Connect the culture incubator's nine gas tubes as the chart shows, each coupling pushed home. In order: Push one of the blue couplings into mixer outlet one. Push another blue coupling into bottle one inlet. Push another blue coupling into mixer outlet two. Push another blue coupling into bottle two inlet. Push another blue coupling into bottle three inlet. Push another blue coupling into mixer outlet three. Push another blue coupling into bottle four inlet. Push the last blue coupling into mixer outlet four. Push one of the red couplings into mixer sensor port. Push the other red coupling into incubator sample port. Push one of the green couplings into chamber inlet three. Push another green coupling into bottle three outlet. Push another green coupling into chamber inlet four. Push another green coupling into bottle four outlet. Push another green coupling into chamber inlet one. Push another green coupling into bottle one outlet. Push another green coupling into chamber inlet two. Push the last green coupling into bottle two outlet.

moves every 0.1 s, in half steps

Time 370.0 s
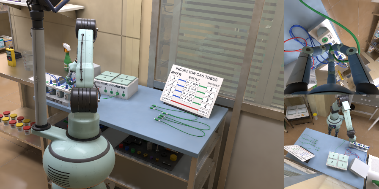C525 R397680689456590501410456501007t500485645i509504645m491505645e438577616

R500510503499500493500
R501512501499500493500
R501512501499500493500
R500510503
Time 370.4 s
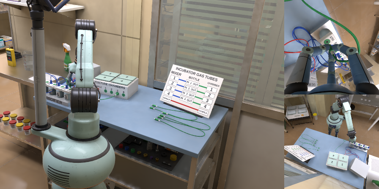C525 R397683689461592500408461501007t500485645i509504645m491505645e436579617

R499510501499500496500
R500510500
R500510500
R500510500
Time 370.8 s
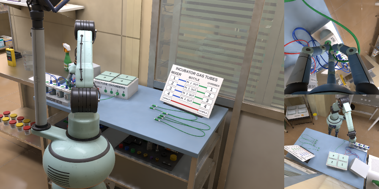C525 R397685689462593499407462502007t500485645i509504645m491505645e436580618

R500510500
R500508500
R500508500
R500508500
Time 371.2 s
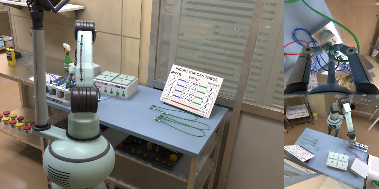C525 R397686689462593499407462502007t500486645i509504645m491505645e436581619

R497510500
R497510500
R497512500
R496514499
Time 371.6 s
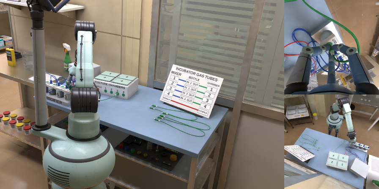C525 R397687689462593499407462502007t500486644i509504645m491505645e435581619

R496516499
R497516500
R497518500
R497520500
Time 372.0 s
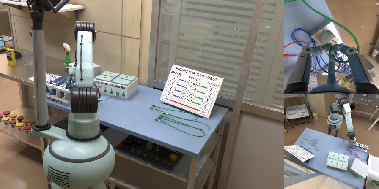C525 R397688689462593500407462501007t500486644i509504645m491505645e435581620

R496524499
R497522500
R499520499
hold
hold
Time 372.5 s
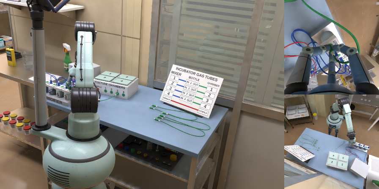C525 R397689689462592500408462501007t500487643i509505645m491506645e435582620

R496512499
R497504500t500513494i479488486m520487486
R497498500t500511494i481489487m518488487
R497494500t500511495i482490488m517490489
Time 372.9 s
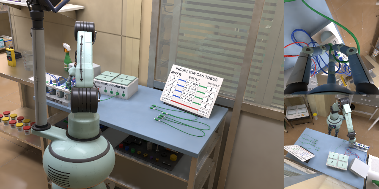C525 R397688689462593499407462502007t500486644i509504645m491505645e435582620

R499494499t500511495i483491489m516491490
Rt500511495i483492490
Rt500511495i484492490m515492490
Rm515492491
Rt500511495
Rt500510495i484493490
R500498500t500507497i490496494m509496494
R500500500t500499500i501502499m499502499
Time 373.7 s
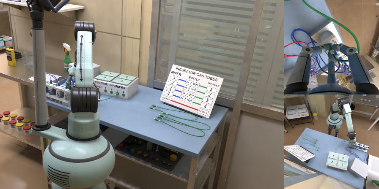C525 R397688689462593499407462502009t500484645i510504646m490505645e435581620

Rt500494501i508507501m492506501
Rt500493501i509508501m490506501
Rt500494501i510507501m491506501
R499498499t500498501i508505501m496503501
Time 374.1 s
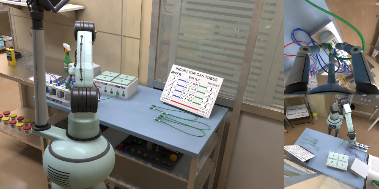C525 R397688689462593499407462502027t500479646i519511646m481511646e435581620

R501494499i506504501m499501501
R503490500
R508484500i501501500
R514482500
